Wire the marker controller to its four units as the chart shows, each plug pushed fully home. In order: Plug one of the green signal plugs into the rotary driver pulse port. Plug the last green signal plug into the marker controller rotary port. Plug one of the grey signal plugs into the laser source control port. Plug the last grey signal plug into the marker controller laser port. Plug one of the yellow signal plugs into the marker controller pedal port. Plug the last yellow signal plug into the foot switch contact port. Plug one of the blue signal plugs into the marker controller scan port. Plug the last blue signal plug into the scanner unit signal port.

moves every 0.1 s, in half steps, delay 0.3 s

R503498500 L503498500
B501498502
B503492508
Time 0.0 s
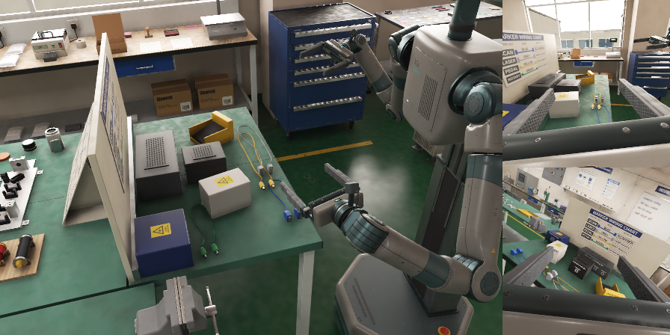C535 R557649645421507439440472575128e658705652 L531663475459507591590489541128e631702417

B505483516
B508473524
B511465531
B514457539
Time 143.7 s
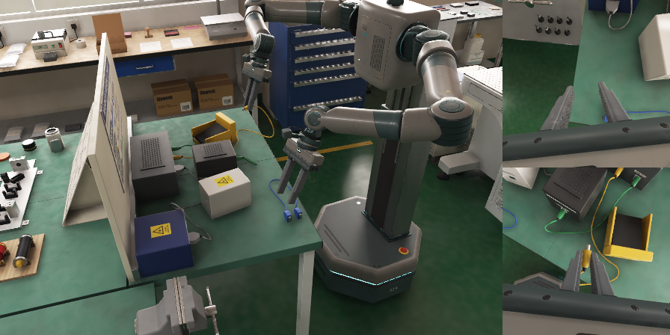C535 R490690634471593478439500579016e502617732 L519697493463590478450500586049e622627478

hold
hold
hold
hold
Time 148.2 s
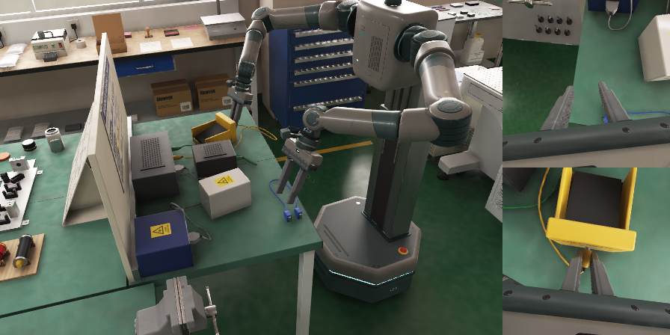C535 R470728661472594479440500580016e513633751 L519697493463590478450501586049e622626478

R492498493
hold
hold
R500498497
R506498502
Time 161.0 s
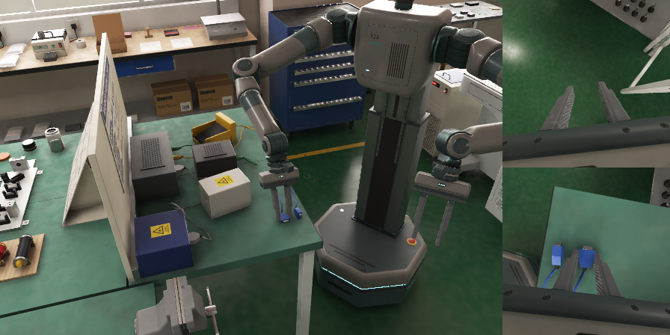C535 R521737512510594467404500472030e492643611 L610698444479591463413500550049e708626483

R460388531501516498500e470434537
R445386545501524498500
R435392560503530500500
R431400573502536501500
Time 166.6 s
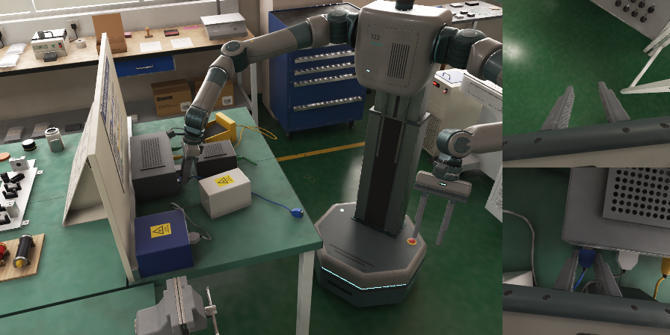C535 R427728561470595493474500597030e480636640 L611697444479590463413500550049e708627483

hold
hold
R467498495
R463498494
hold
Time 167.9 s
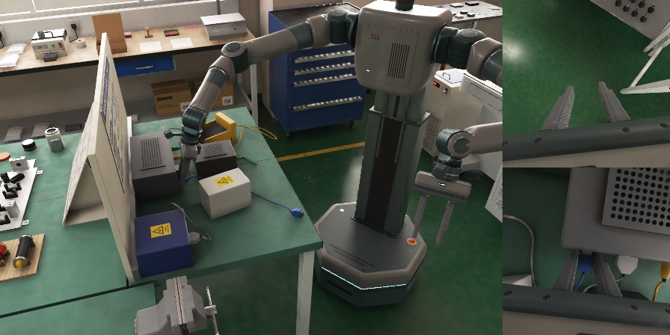C535 R425728561470595493474499597030e480637638 L611698444479590463413500550049e708627482

hold
R502496504
hold
hold
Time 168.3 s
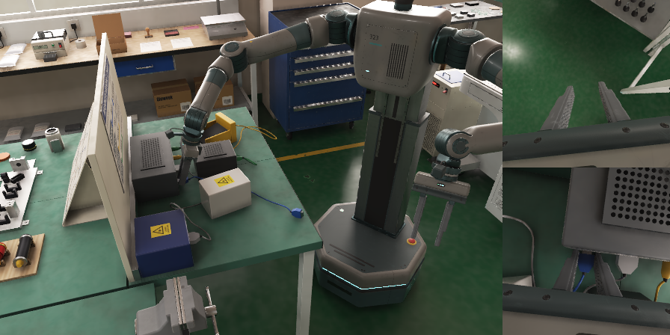C535 R425728560468594492475500597030e480636640 L610698444479591463413501550049e708627482

hold
hold
R506498502
R511500502
R511508499
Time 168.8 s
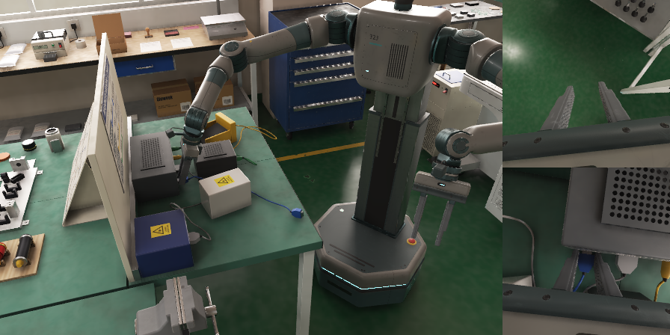C535 R425728561467594492475500597030e480636640 L610698444479591463413500550049e708627483

R510518495499498502500
R508528491
R506532490
R504530493
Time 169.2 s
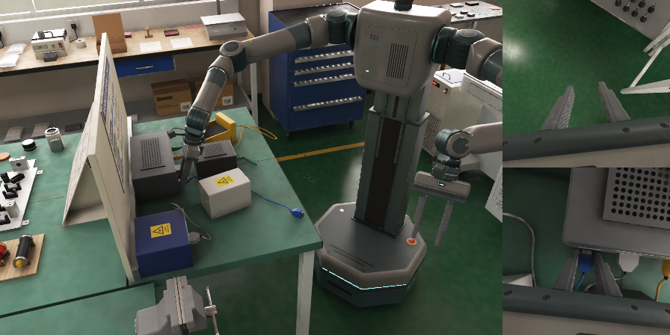C535 R426729561467594492475500597030e480636641 L610698444479591463413501550049e708627483

R500526497
hold
R500508503500500500510
R502500501500500500509
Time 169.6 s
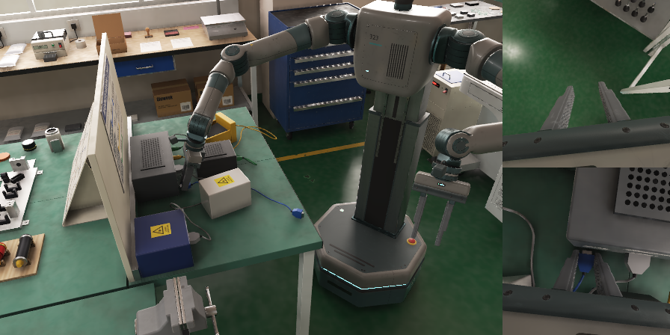C535 R426734559467594491474500597030e481639638 L610698444479591463413501550049e708627483

hold
hold
R503498503
R510498504e503494497
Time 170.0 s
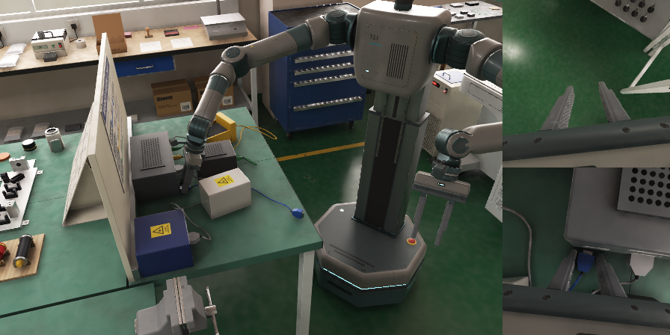C535 R426736559467594491474500597039e481641638 L610698444479591463413501550049e708627483

R516498506
R516496506
hold
hold
R502498501
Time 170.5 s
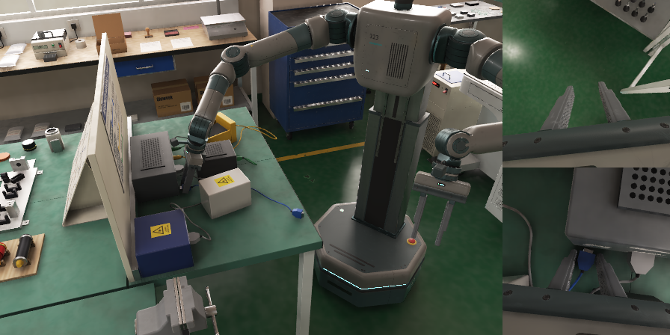C535 R427736559467594491474500597039e481640638 L610698444479591463413501550049e708626483

hold
hold
R503500500
R503500500500500500461
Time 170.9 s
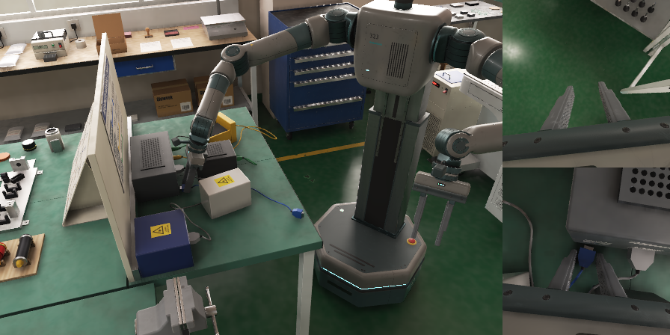C535 R428736559467594491474500597039e481639639 L610698444479591463413501550049e708626483

hold
hold
hold
hold
hold
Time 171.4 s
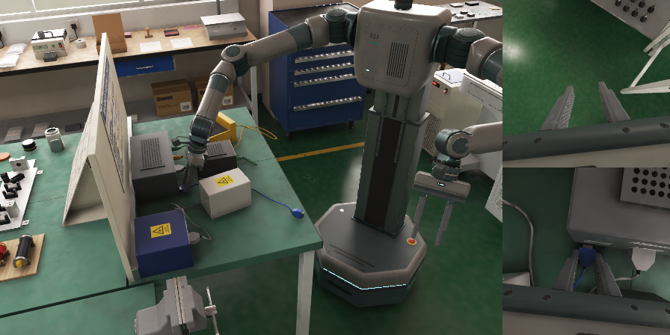C535 R428736559467594491474500597030e481640638 L610698444479591463413500550049e708626483

R500486503499500502500
R500476506499500504500
R499466510498500509500
R500466516497500513500
R500468518496500517500
R501472517496502517500
R499480513
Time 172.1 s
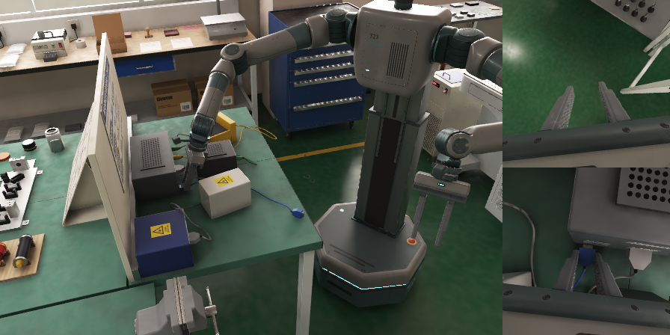C535 R428734559466594491474500597030e480638640 L610698444479591463413501550049e708626483

R500488506
hold
hold
R499498502
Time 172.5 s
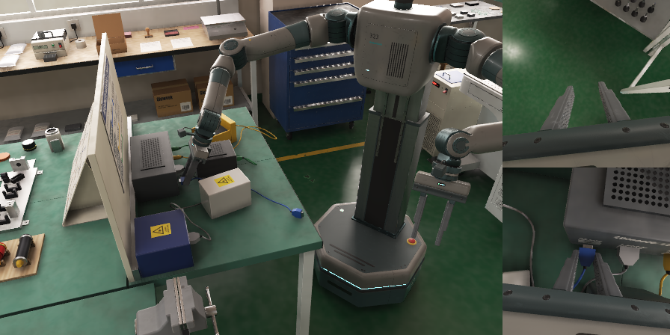C535 R428729562457589489475500597030e479636646 L610698444479591463413501550049e708626483

R497498503
R497498503
R497498503
R494498500
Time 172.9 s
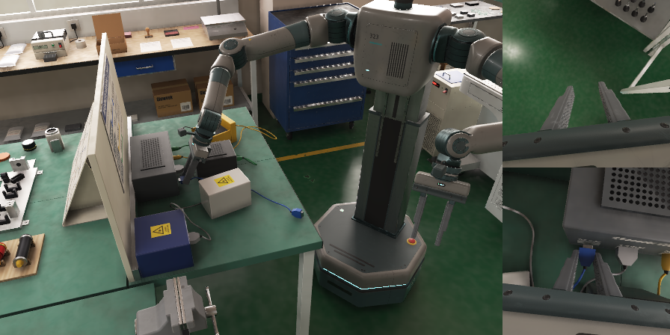C535 R428729562456589489475500597030e479636646 L610698444479591463413501550049e708626483

R491498498
R489496498
R486496498499500502500
hold
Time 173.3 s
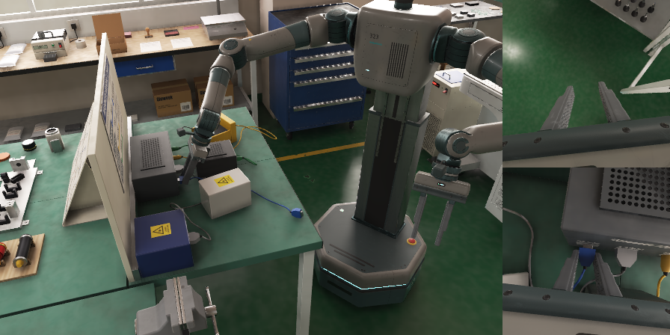C535 R427729562457589489475500597030e479636646 L610698444479591463413501550049e708626483

hold
R490496499
hold
hold
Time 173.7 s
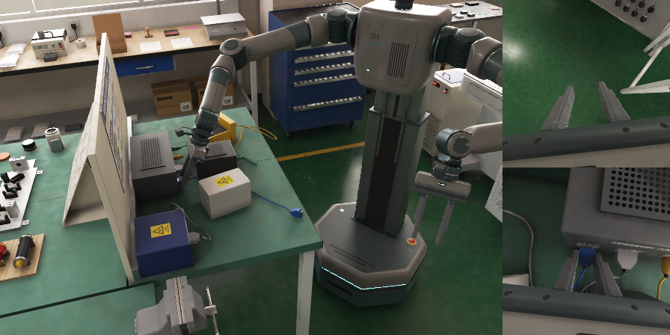C535 R426729562457590489475500597030e479636645 L611698444479591463413500550049e708626483

R481496497
R474496496
hold
hold
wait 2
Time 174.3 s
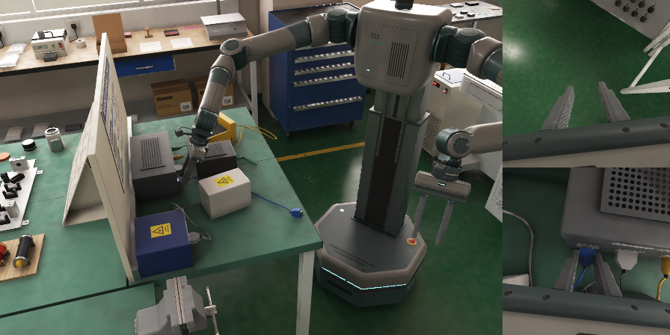C535 R426729562458590489475500597030e479636644 L611698444479590463413500550049e708626483

R494498500
R506498502
hold
hold
R506496502
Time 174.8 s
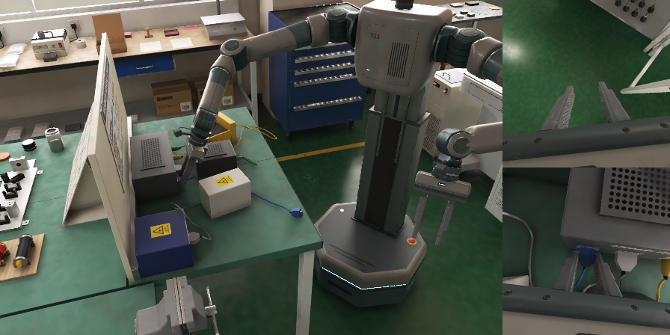C535 R425729561458590489475500597030e479636644 L611698444479591463413500550049e708626482

R506496502
hold
hold
R499498502
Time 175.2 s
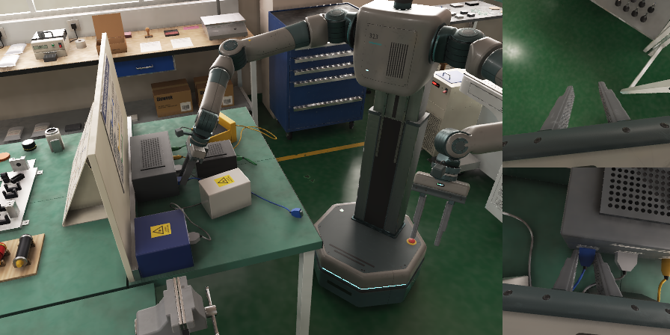C535 R425729562456589488475500597030e479636645 L610698444479591463413501550049e708626483

R491498498
R484498497
R478500494
R476500495
hold
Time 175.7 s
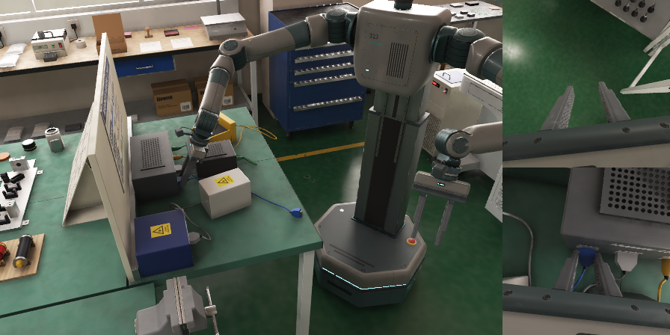C535 R425729562456589488475500597030e479636645 L610698444479591463413501550049e708626483

hold
hold
hold
hold
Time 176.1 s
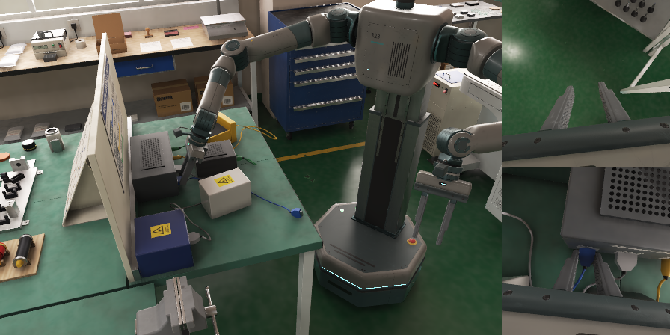C535 R425729561458590489475500597030e480637643 L611697445479590463413500550049e708626483

R477500496500500500500
R477498496501500493500
R477496496501500493500
hold
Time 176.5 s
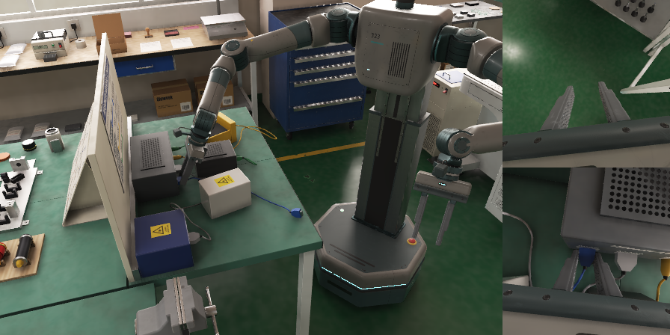C535 R425729561459590490475500597030e480637643 L611698444479590463413500550049e708627482

hold
hold
hold
R491498498497500503500
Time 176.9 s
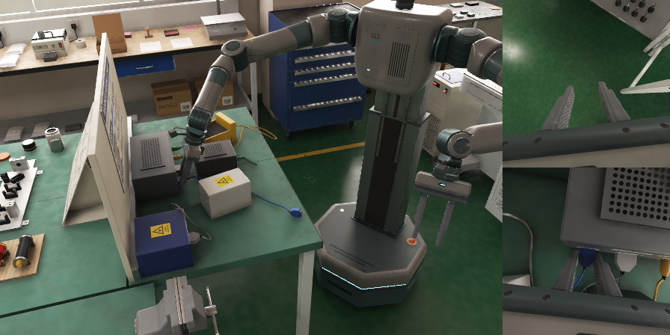C535 R425728561465593492475499597030e480636641 L611698444479591463413500550049e708627482

R503498503499500502500
R506498502
hold
R506498502
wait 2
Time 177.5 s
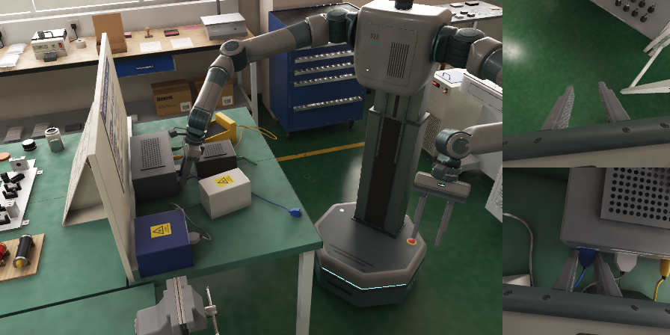C535 R425728561465593492475499597030e479636642 L610698444479591463413500550049e708626482

hold
R506498502500500500511
hold
hold
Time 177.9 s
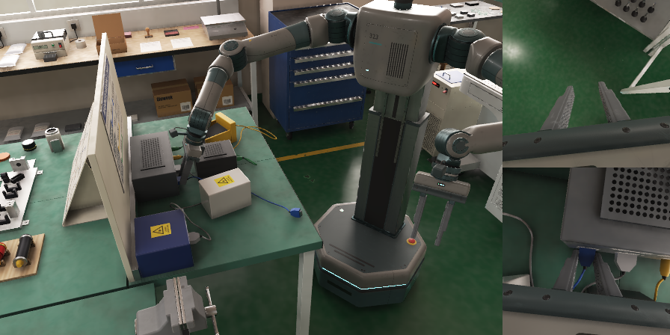C535 R425728561464593491475499597030e479636642 L610698444479591463413501550049e708626483

hold
R503486503e500490494
R506466502e495478496
R511442502500492500500
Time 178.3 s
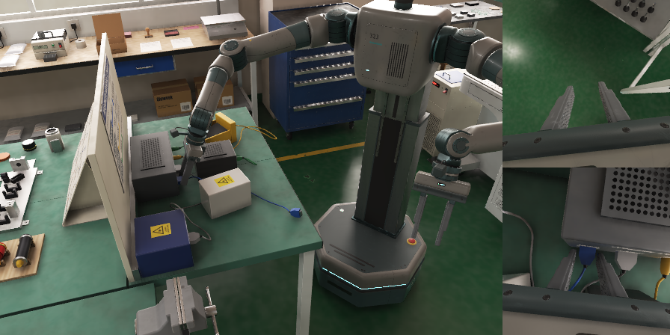C535 R426728562464593491475499597041e479636643 L610698444479591463413500550049e708626483

R517422502500478500500
R520414501500466500500
R521412500498458499500
R528422495498454499500
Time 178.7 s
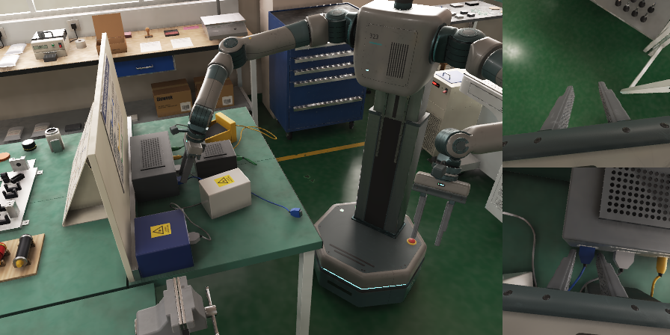C535 R427724562464593491474499597041e479632644 L610698444479591463413501550049e708626483

R536436489498452499500
R548450481498452499496
R558466473498454499500
R566478467498454499497
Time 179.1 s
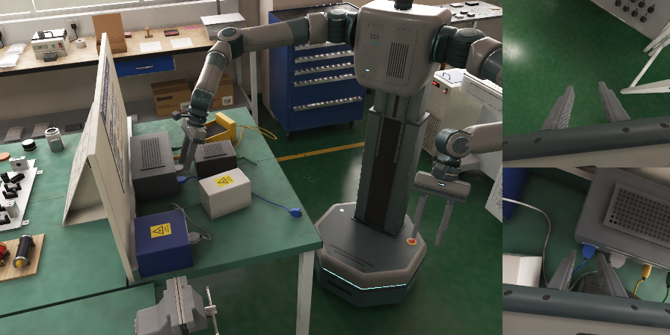C535 R430711562467593483454500589041e477625652 L610698444479591463413500550049e708626483

R571488464498454499500
R574492464500452500500
R577494464498452499500e501498490
R578494462498452499495e500496484
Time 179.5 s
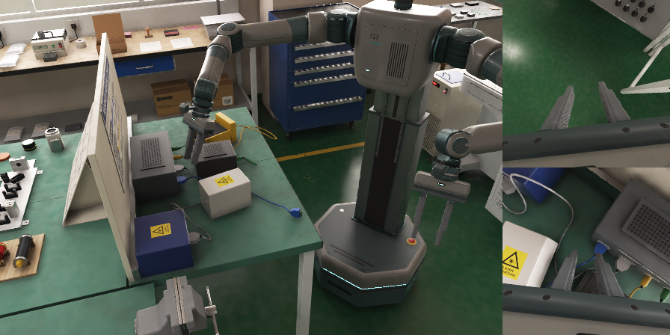C535 R439704557473593474432500573034e476623656 L610698444479591463413501550049e708626483

R578494462498454499500
R580496463498454499497
R578494465498452499500
R578494465498452499497
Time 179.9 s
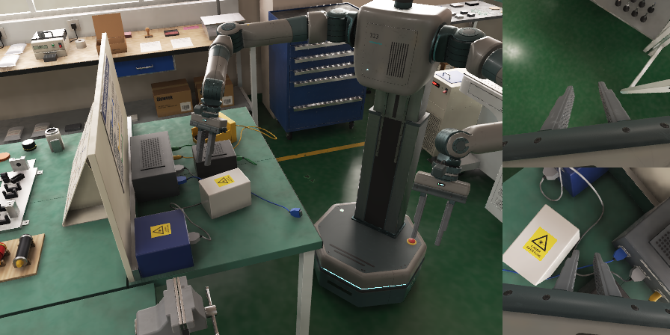C535 R451703551481593467414500551029e476622656 L610697444479591463413501550049e708626483

R578494465498452499500
R578494465498454499497
R578496465498454499500
R578496465498454499500
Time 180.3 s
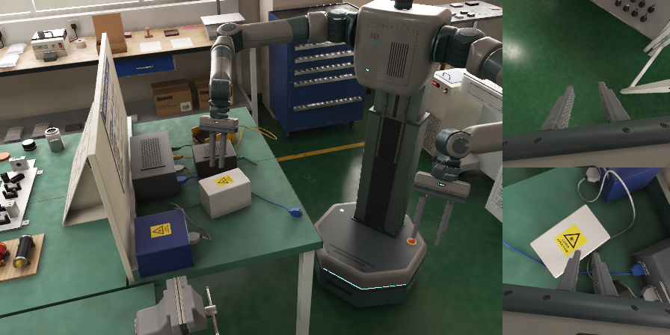C535 R463702546490593463404501529023e477623654 L610698444479591463413501550049e708626483

R577496466498452499500e504502461
R579494468498452499495
R579494468497452500500
R579494468499454502500
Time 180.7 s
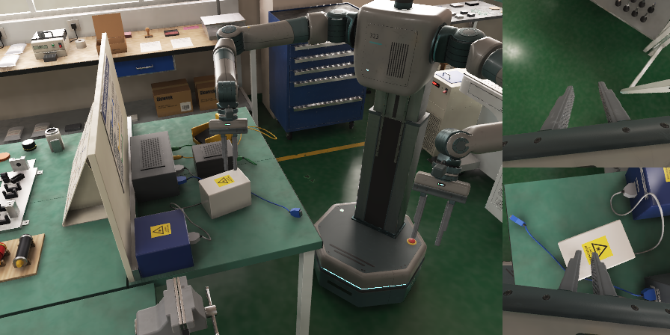C535 R476702539500592462400501503020e477624649 L610698444479591463413501550049e708626483

R579494468500454500500
R577494469498454499500
R576494468498452499500
R577496469498452499500
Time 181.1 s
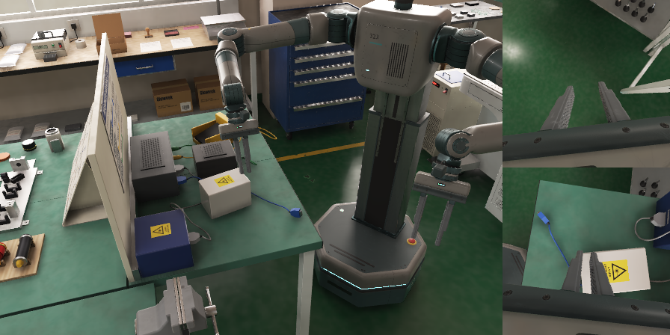C535 R490701533512592463404501472015e478624643 L610698444479591463413501550049e708626483

R577494469498452499500
R577494469498454499500
R576494471498454499500
R572504472497454500500
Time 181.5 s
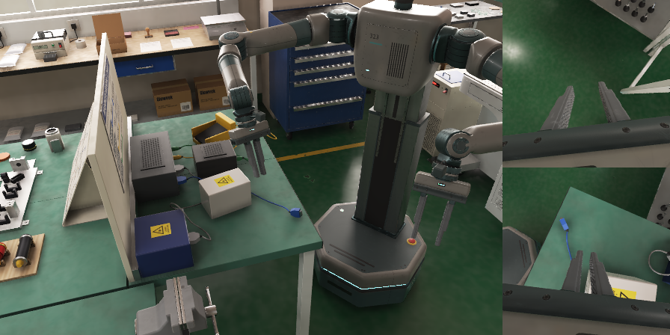C535 R501701528521592466414501450015e480626634 L610698444479591463413501550049e708626483

R564518479497452500500e524514439
R551538484497454500500e526528443
R536562492500458500500e528538447
R525574495500468500500
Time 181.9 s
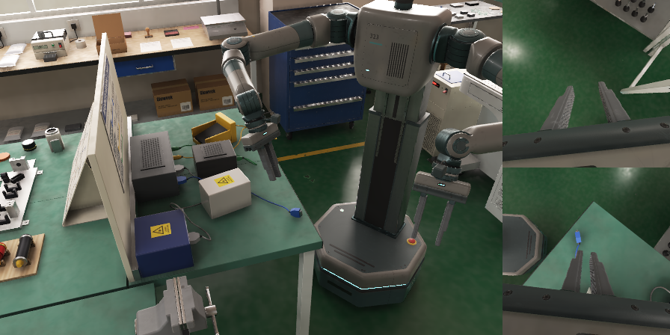C535 R516700522530592474433501426015e483627624 L610698444479591463413500550049e708626483

R515570498500480500500
R511550499
hold
R503508503
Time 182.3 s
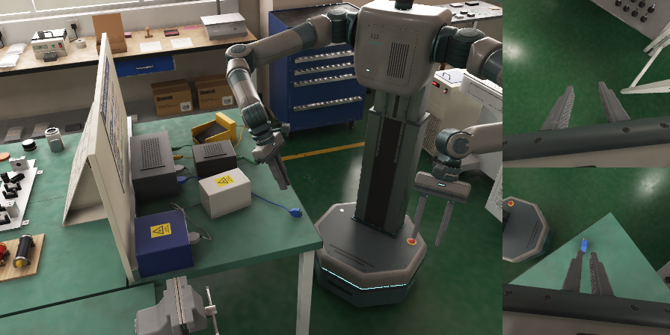C535 R523709520536591481453501412015e487632616 L610698444479591463413500550049e708626483

hold
hold
hold
hold
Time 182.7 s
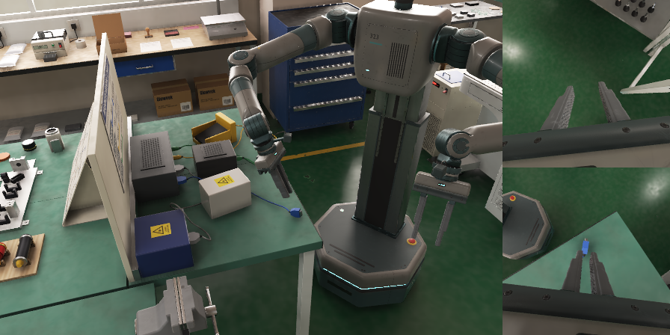C535 R524716519537591483457501410015e489636614 L610698444479591463413500550049e708626483

hold
R499498504
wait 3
R514508496
R528518490
R544532480
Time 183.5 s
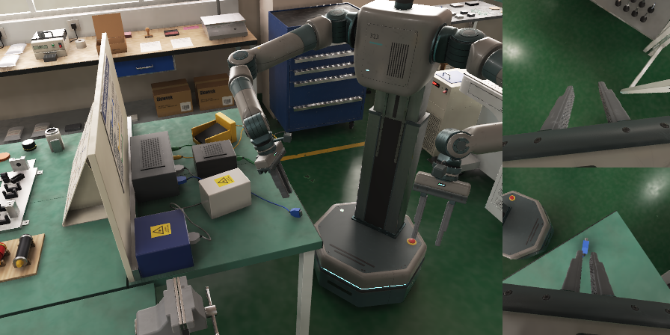C535 R524716519537591483457500410015e489636614 L610698444479591463413500550049e708626483

R548538478
R543544482
R530546489
R515544495
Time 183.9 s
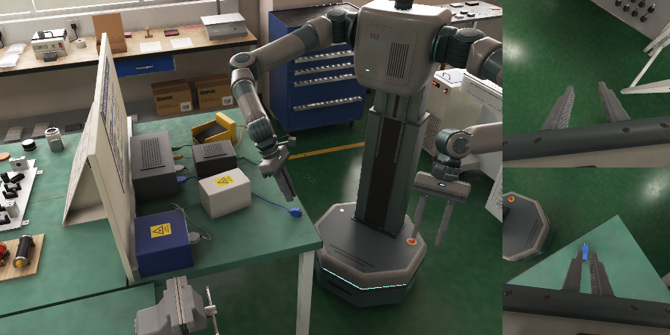C535 R529719517537591483457500410015e490638612 L610698444479591463413500550049e708626483

R506540500
R503526503
R502512504
R504508511500502500497
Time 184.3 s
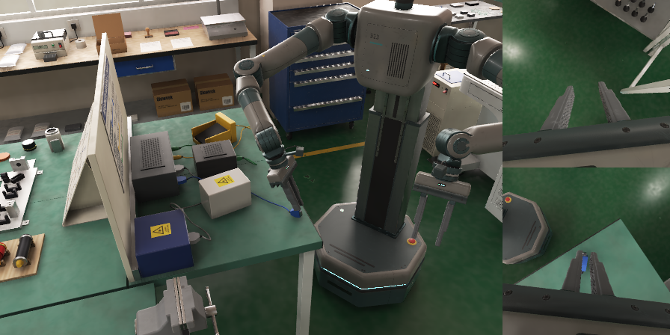C535 R534727515537591483457501410015e494643608 L610698444479591463413500550049e708626483

R505508518
R509510524
R510512528
R510512528
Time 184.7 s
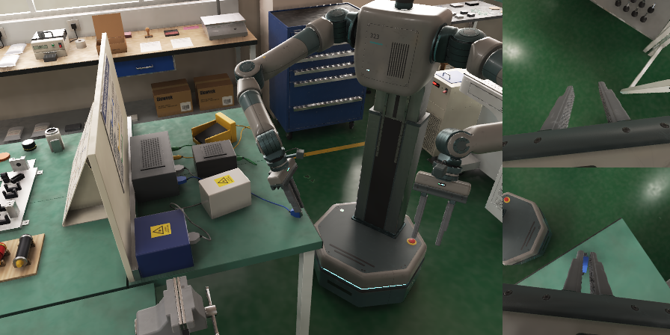C535 R534729515537591483457500410012e494644608 L611698444479591463413500550049e708626483

R510512528
R510512525
R508504521
R501492517
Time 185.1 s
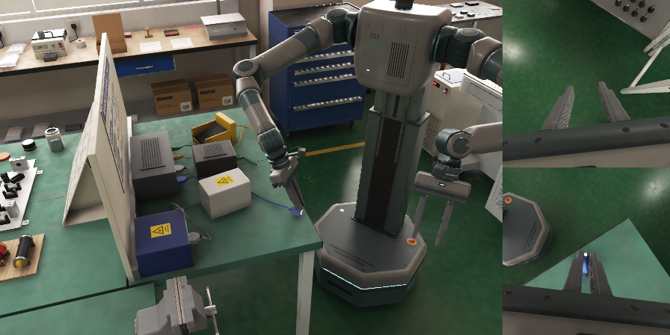C535 R536730519537591483456501410012e493645610 L610698444479591463413500550049e708626483

R495474512499500502514
R480464511
R465462512500500500529
R447466518
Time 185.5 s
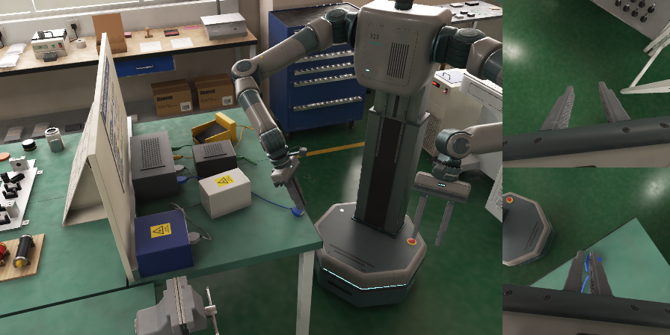C535 R537731522537591483456500410012e492645613 L610698444479591463413500550049e708626483

R438472520
R443478519
R454484516
R472490510
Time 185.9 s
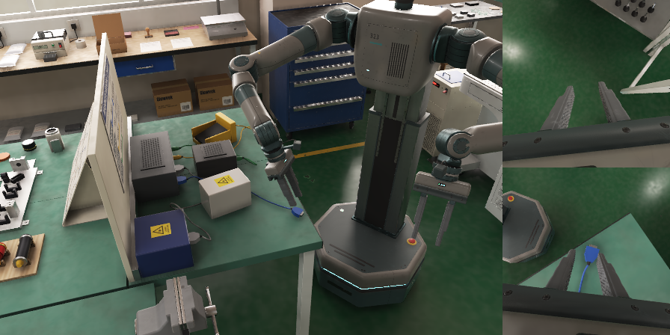C535 R532726523536592482456500410043e489642616 L610698444479591463413500550049e708626483

hold
hold
hold
R512508495500506503500
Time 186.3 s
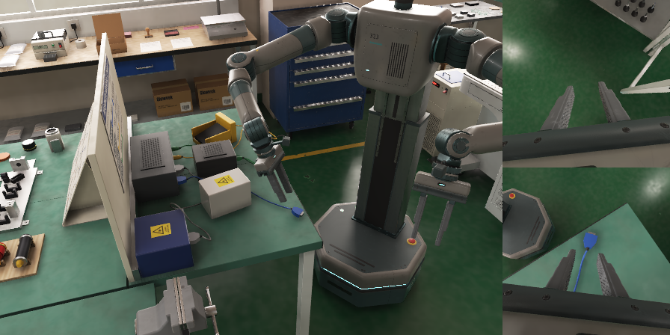C535 R523723525537591482456500410043e487640620 L610698444479591463413500550049e708626483

R527518484502512504500e511502478
R544530474503520505500e519506460
R549538468502522507500
R542546473502518507500
R529548482
